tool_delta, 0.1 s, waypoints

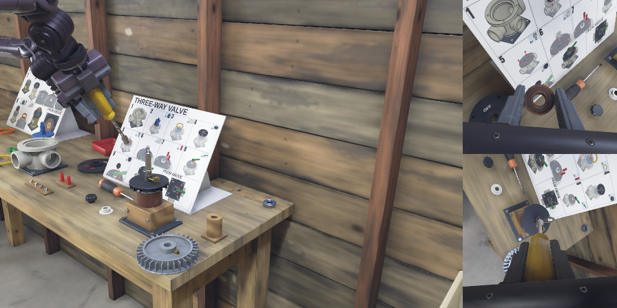R -286 228 956, 29 84 47, 74 -51 45, 26. L -435 354 1339, 65 76 5, 8 0 -100, 38. Base. Camera 1373, 1 33 94, 100 -3 0

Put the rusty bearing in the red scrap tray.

R500500500501500500474 L478424521499501501462 B500500500
